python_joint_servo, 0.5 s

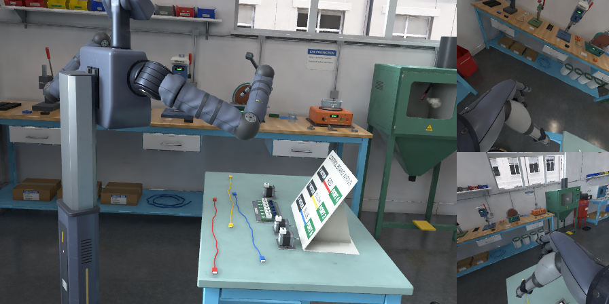R joints 57 39 -37 99 -100 55 -139, 609 -79 479, -1 78 -63, 95 20 22, 72, tips 15 -12 123, 15 106 124, 6 44 74, -10 40 66, -21 39 60. L joints -39 57 92 140 72 -109 116, 305 498 499, 71 -23 -66, 0 -94 33, 72, tips 15 12 123, 15 -106 124, 6 -44 74, -10 -40 66, -21 -39 60. Torso joints 889. Base. Camera -630 -1525 679, 60 76 -24, 79 -60 6
right.servo_j([1.001, 0.678, -0.644, 1.722, -1.753, 0.953, -2.430])
right.gripper.move(0.072)
right.move_thumb(0.015, -0.012, 0.123)
right.move_index(0.015, 0.106, 0.124)
right.move_middle(0.006, 0.044, 0.074)
right.move_ring(-0.010, 0.040, 0.066)
right.move_little(-0.021, 0.039, 0.060)
left.servo_j([-0.686, 1.001, 1.600, 2.446, 1.262, -1.898, 2.029])
left.gripper.move(0.072)
left.move_thumb(0.015, 0.012, 0.123)
left.move_index(0.015, -0.106, 0.124)
left.move_middle(0.006, -0.044, 0.074)
left.move_ring(-0.010, -0.040, 0.066)
left.move_little(-0.021, -0.039, 0.060)
torso.move(0.889)
base.move(0.000, 0.000, 0.000)

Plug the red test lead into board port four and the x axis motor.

right.servo_j([1.001, 0.681, -0.644, 1.736, -1.759, 0.953, -2.417])
right.move_index(0.016, 0.106, 0.124)
left.servo_j([-0.683, 0.992, 1.611, 2.449, 1.268, -1.903, 2.021])
left.move_index(0.016, -0.106, 0.124)
base.move(0.090, -0.010, -0.225)
